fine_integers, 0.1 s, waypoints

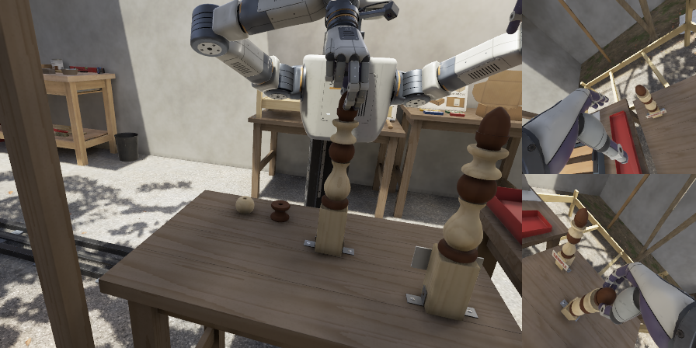R 545 -78 1054, -1 1 -100, 100 8 -1, 28, tips 15 25 124, 24 68 125, 6 69 125, -10 41 57, -22 41 52. L 589 195 1196, 0 0 -100, -100 0 0, 96, tips 15 12 123, 21 -106 124, 4 -106 125, -13 -107 122, -28 -104 102. Base. Camera 1185 -204 1131, -93 -6 -35, -8 100 4
54509,-7758,105448,-21201,-22968,-47,2833,1524,2511,12395,2424,6763,12493,592,6924,12489,-950,4099,5735,-2157,4097,5191,58875,19471,119633,22207,-22204,-2,9600,1507,1200,12308,2108,-10564,12424,399,-10618,12530,-1252,-10691,12154,-2812,-10436,10222,0,0,0

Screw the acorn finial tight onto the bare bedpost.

54467,-7875,105473,-26039,-17425,-11,1416,1624,3311,12195,2324,6263,12393,592,6524,12389,-953,4115,5711,-2131,4103,5166,58827,19455,119648,22211,-22209,5,9600,1507,1200,12308,2108,-10564,12424,399,-10618,12530,-1252,-10691,12154,-2812,-10437,10222,10,35,5
